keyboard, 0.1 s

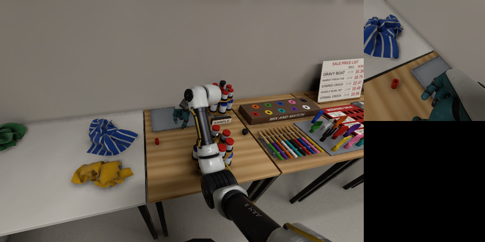R -5 474 515, -16 98 -14, -63 1 78, 18, tips 15 24 125, 16 70 125, 6 44 74, -10 41 66, -22 39 60. Base. Head -16 38. Camera 644, 1 66 75, 100 -1 0

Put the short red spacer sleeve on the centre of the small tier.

> a19 f14 w3 q3
